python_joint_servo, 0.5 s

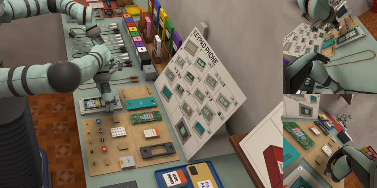R joints 118 55 -105 104 -137 128 -66, 530 -230 42, 0 -4 -100, 0 -100 4, 0, tips 15 33 90, 16 46 91, 5 37 60. L joints 84 51 -52 108 96 -79 40, 546 36 72, 0 0 -100, -57 82 0, 81, tips 13 10 103, 18 -89 104, 3 -90 105. Torso joints 127. Base. Camera 396 -1106 922, 21 71 -67, 97 -25 4
right.servo_j([2.057, 0.966, -1.831, 1.816, -2.388, 2.228, -1.159])
right.gripper.move(0.000)
right.move_thumb(0.015, 0.033, 0.090)
right.move_index(0.016, 0.046, 0.091)
right.move_middle(0.005, 0.037, 0.060)
left.servo_j([1.462, 0.886, -0.916, 1.877, 1.669, -1.385, 0.696])
left.gripper.move(0.081)
left.move_thumb(0.013, 0.010, 0.103)
left.move_index(0.018, -0.089, 0.104)
left.move_middle(0.003, -0.090, 0.105)
torso.move(0.127)
base.move(0.000, 0.000, 0.000)

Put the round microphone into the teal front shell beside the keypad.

right.servo_j([2.006, 0.825, -1.701, 2.003, -2.366, 2.363, -0.893])
right.move_thumb(0.015, 0.034, 0.089)
right.move_index(0.016, 0.044, 0.091)
left.servo_j([1.467, 0.888, -0.915, 1.879, 1.672, -1.388, 0.699])
torso.move(0.126)
